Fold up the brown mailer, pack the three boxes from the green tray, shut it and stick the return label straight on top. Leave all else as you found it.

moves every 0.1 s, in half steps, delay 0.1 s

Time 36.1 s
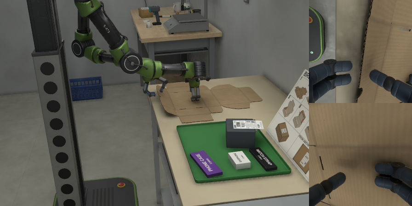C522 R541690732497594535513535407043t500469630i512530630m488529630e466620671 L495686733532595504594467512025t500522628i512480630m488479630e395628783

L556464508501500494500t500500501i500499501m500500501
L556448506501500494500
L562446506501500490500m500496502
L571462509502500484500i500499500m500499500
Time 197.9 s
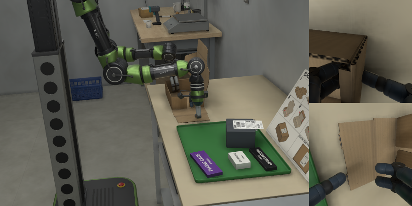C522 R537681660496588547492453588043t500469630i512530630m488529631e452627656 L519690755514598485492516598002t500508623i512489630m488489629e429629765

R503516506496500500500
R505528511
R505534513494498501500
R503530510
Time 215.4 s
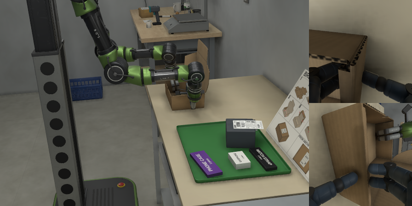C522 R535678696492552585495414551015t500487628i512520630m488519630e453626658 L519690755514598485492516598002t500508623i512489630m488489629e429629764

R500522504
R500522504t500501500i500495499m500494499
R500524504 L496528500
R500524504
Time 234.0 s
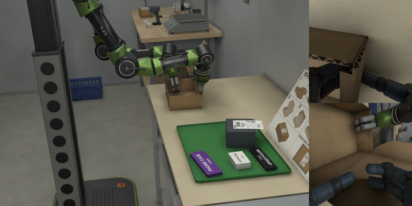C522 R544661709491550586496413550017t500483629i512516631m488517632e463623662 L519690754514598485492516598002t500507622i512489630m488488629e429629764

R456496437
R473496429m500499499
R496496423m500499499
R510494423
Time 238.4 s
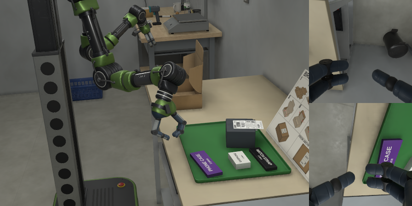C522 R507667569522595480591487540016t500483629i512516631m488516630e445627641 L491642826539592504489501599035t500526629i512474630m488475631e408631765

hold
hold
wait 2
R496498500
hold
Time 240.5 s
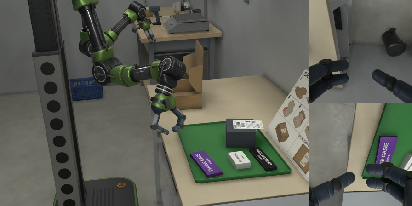C522 R507661569522595480591487540016t500483629i512516631m488516630e445621641 L491637827539592504489500599035t500526629i512474630m488475631e408625765

B512467521
B516456528
B518451531
B517454529
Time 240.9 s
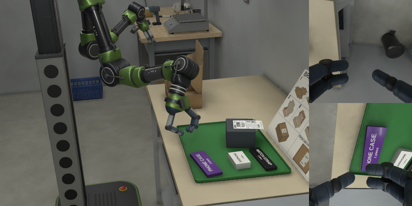C522 R523661563524595481588487546016t500483629i512516631m488516630e455621632 L490637819538592507482500598035t500526629i512474630m488475631e410625754

B514464523
B508479514
hold
hold
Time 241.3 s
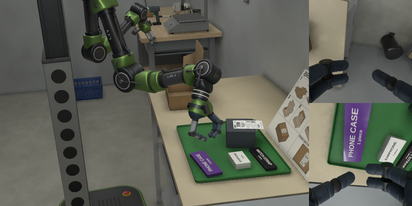C522 R539662556524596483585487551016t500483629i512516631m488516630e467621622 L491636810538592510477499597035t500526629i512474630m488475631e415625739

hold
hold
hold
hold
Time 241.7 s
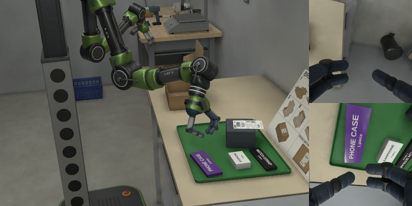C522 R537660559525595482585487551016t500483629i512516631m488516630e467621622 L489637812538592509477500597035t500526629i512474630m488475631e415625740

hold
hold
hold
hold
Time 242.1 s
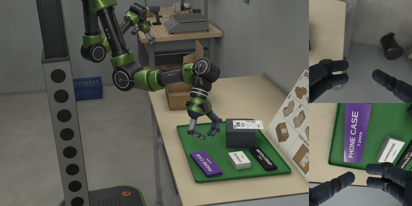C522 R538661557525595483585487551016t500483629i512516631m488516630e467621621 L490637811538592509477500597035t500526629i512474630m488475631e415625740

hold
hold
Rt500498502i500502502m500502502
Rt500487511i500512510m500512511
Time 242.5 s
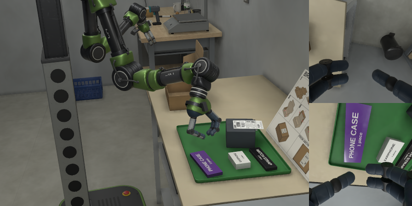C522 R538661558525595483585487551016t500483629i512516631m488516630e467621622 L490637811538592509477500597035t500526629i512474630m488475631e415625740

Rt500466518i500533518m500533518
Rt500453514i500544514m500544514
Rt500460506i500540506m500540506
Rt500477499
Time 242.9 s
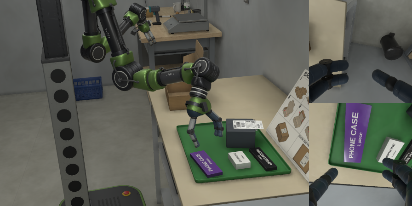C522 R538661558525595483585487551093t500443648i512553649m488553649e467621622 L490637811538592509477500597035t500526629i512474630m488475631e415625740

Rt500488498i500515498m500515498
Rt500494498
hold
R498500502t500507499i500493499m500493499
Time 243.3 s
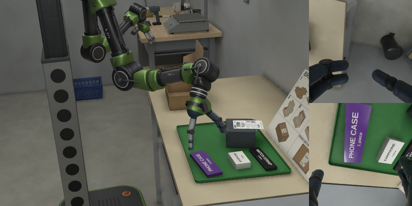C522 R538661558525595483585487551126t500426646i512574647m488573647e467621622 L490637811538592509477500597035t500526629i512474630m488475631e415625740

R498506500502502502500t500512500i500488500m500488500
R498514500505506505500t500511499i500490499m500490499
R500520500508508508500t500511499i500490499m500490499
R500526500510510510500t500512500i500489500m500489500
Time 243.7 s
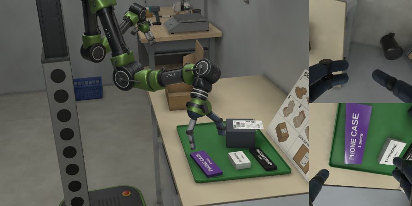C522 R538663558522596484586488549107t500437645i512562647m488562647e468621621 L490637811538592509477500597035t500526629i512474630m488475631e415625740

R500526498510510510500t500513500i500488500m500488500
R498528498508510510500t500504500i500498500m500498500
R498526498508510510500t500513500i500490500m500490500
R498528500510510510500t500503500i500495500m500496500
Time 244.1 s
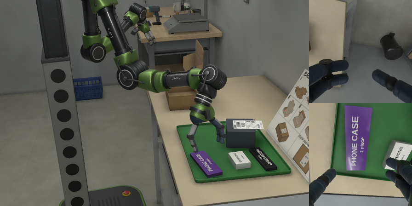C522 R538668557515598488590491543086t500449645i512552647m488552647e472619618 L490637811538592509477500597035t500526629i512474630m488475631e415625740

R500526500510510510500t500513500i500490500m500490500
R500528500510510509500t500498500i500499500m500499500
R500528500508510508500i500501500m500501500
R498528500508510510500t500494500
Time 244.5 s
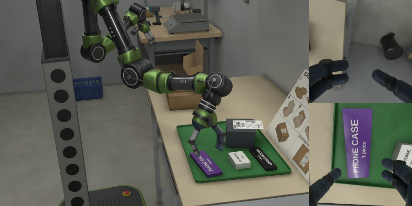C522 R538674558508599493593495537071t500457646i512544647m488544647e477617615 L490637811538592509477500597035t500526629i512474630m488475631e415625740

R498528500510510510500
R498524500510510510500
R498518500506508508500
R498516500503506505500
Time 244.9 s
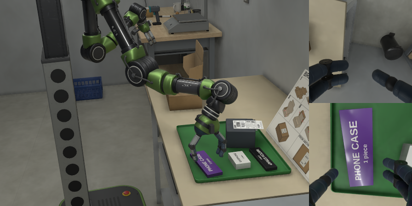C522 R538679557502600499595499531077t500452646i512546647m488546647e482614611 L490637811538592509477500597035t500526629i512474630m488475631e415625740

R498516502
R498522502502500500500
R498530502
R498532500
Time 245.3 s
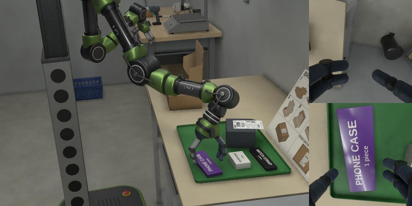C522 R538683557500600500596500529077t500452646i512546647m488546647e484613610 L490637811538592509477500597035t500526629i512474630m488475631e415625740

R500528500
R500518502
R498508502
hold
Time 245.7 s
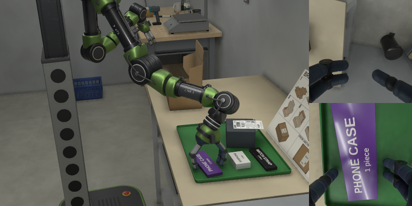C522 R538687557500600500596500529077t500452646i512546647m488546647e485612609 L490637811538592509477500597035t500526629i512474630m488475631e415625740

hold
Rt500505500i500495500m500495500
hold
Rt500505500i500495500m500495500
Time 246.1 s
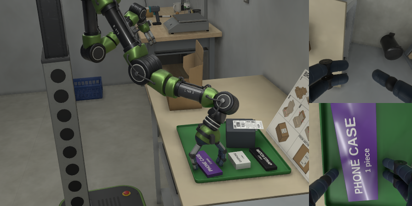C522 R538688557500600500596500529073t500455646i512544647m488545647e485612609 L490637811538592509477500597035t500526629i512474630m488475631e415625740

Rt500505500i500495500m500495500
Rt500505500i500495500m500495500
Rt500505500i500495500m500495500
Rt500505500i500495500m500495500
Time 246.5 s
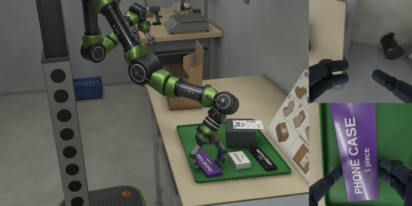C522 R538688557500600500596500529061t500461646i512539647m488539647e485612609 L490637811538592509477500597035t500526629i512474630m488475631e415625740

Rt500505500i500495500m500495500
Rt500505500i500495500m500495500
Rt500499500i500499500m500499500
Rt500506499i500496499m500496499
R498500502t500512497i500491498m500492498
Rt500517496i500488498m500488498
Ri500488498
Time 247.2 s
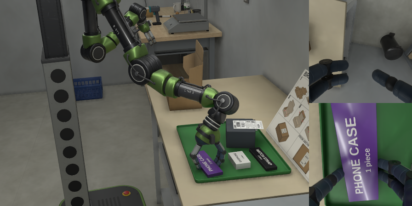C522 R538688557500600500596500529053t500465645i512535646m488535646e485612609 L490637811538592509477500597035t500526629i512474630m488475631e415625740

Rt500515497i500487498m500487498
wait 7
R498468502495496495500
R498436502491490488500
R497400505482482479500
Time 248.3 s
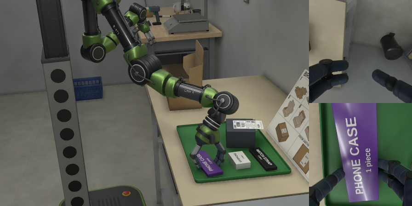C522 R538687557501600500595499530052t500466645i512535646m488535646e484613610 L490637811538592509477500597035t500526629i512474630m488475631e415625740

R491384512477474474500
R487388530477460474500
R480406551482448479500
R475438581492432488500
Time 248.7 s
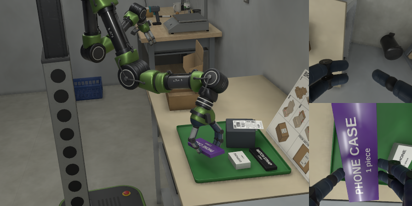C522 R538668559516598489589490545052t500466645i512535646m488535646e472620619 L490637811538592509477500597035t500526629i512474630m488475631e415625740

R470466604501420496500
R466486621505412503500
R464494629507410506500
R463498633505408507500
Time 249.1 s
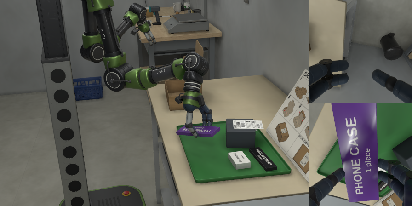C522 R533660576524597497559488580052t500466645i512535646m488535646e456624630 L490637811538592509477500597035t500526629i512474630m488475631e415625740

R463498633503408507500
R463498633501408506500
R463498635501410506500
R465500636499410506500
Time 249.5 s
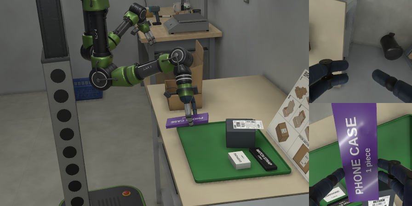C522 R527660600517598510507489599052t500466645i512535646m488535646e439625638 L490637811538592509477500597035t500526629i512474630m488475631e415625740

R464500638497410505500
R464500638495408505500
R464500639495408503500
R464500639493410503500
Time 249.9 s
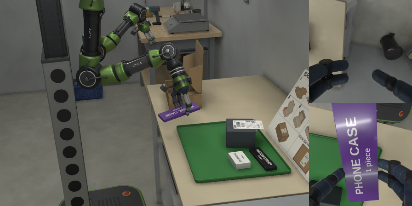C522 R520660625505599513453491588052t500466645i512535646m488535646e425623637 L490637812538592509477500597035t500526629i512474630m488475631e415625740

R462500639494410501500
R462500641492410498500
R464500641491410496500
R464500641491410496500
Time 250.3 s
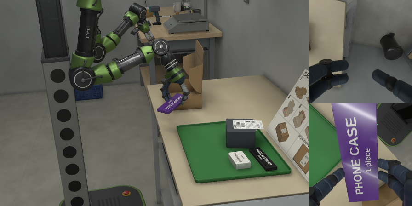C522 R513660650498600508413494550052t500466645i512535646m488535646e419622628 L490637812538592509477500597035t500526629i512474630m488475631e415625740

R467500642491416494500
R477500645495438495500
R489502645498464498500
R499500648
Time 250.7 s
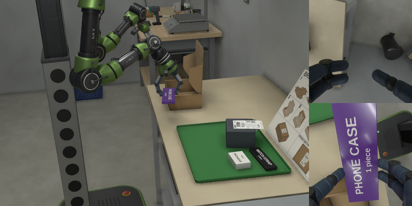C522 R508660675500600500400500501052t500466645i512535646m488535646e426622620 L490637811538592509477500597035t500526629i512474630m488475631e415625740

R505500647502496500500
R510500646
R512500644
R520500638
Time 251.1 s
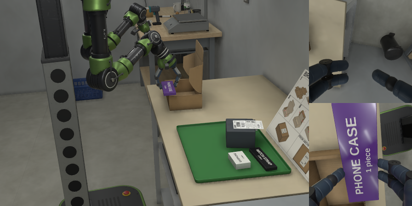C522 R508660701500600499400500494052t500466645i512535646m488535646e442625632 L490637812538592509477500597035t500526629i512474630m488475631e415625740

R529500626
R536502603
R538504574
R526502541
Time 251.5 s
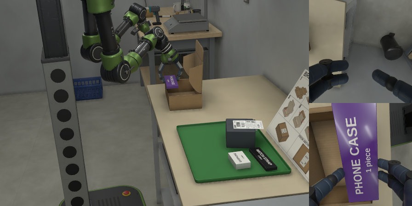C522 R513661724500600499400500495052t500466645i512535646m488535646e453624651 L490637812538592509477500597035t500526629i512474630m488475631e415625740

R513500515
hold
R498498498
hold
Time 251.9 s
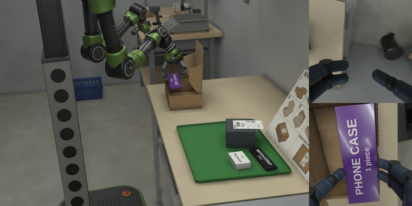C522 R517661730500600500400500495052t500466645i512535646m488535646e456622656 L490637812538592509477500597035t500526629i512474630m488475631e415625740

hold
hold
hold
R499498496
hold
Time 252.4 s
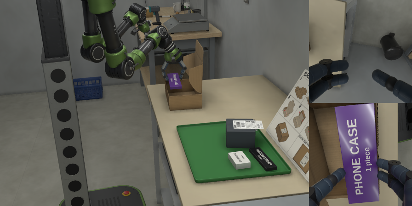C522 R517661730500600500400500495052t500466645i512535646m488535646e456623656 L490637812538592509477500597035t500526629i512474630m488475631e415625740

hold
hold
R513508497
R529518498
R544534498
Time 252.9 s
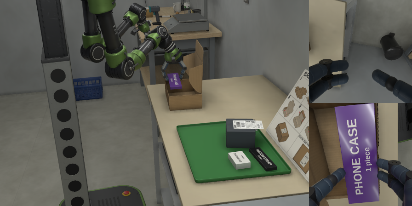C522 R517662729500600500400500495052t500466645i512535646m488535646e456623656 L490637812538592509477500597035t500526629i512474630m488475631e415625740

R549548499
R535564498
R519574498
R502582498
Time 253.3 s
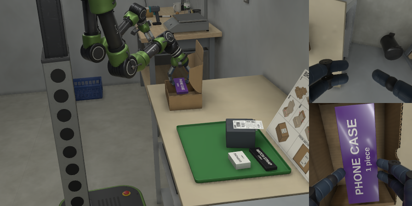C522 R525670730499600500400499495052t500466645i512535646m488535646e459622658 L490637812538592509477500597035t500526629i512474630m488475631e415625740

R498582498
R497568497
R498550498
R498526498
